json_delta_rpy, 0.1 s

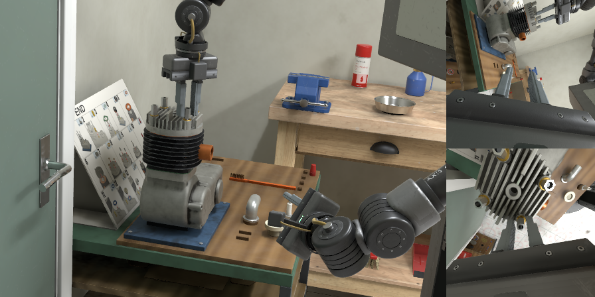R 622 -120 1121, 0 0 -100, -98 -21 0, 22. L 537 224 1031, 1 -100 -9, -53 -8 84, 30. Base. Camera 1110 1360 1542, -35 -89 -31, -94 34 8

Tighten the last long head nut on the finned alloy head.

{"right": {"grip": 0.00}}
